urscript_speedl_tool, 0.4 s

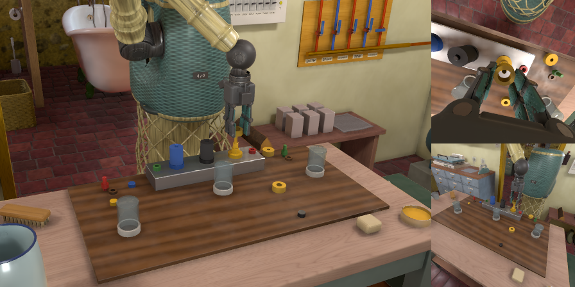R 85 576 1349, 1 100 0, 91 -1 41, 36. Camera 731, 1 42 91, 100 -3 0

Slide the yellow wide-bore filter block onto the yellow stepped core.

speedl(in_tool([0.000, -0.001, 0.025, 0.00, 0.00, 0.00]), a=5)
rq_move(185)
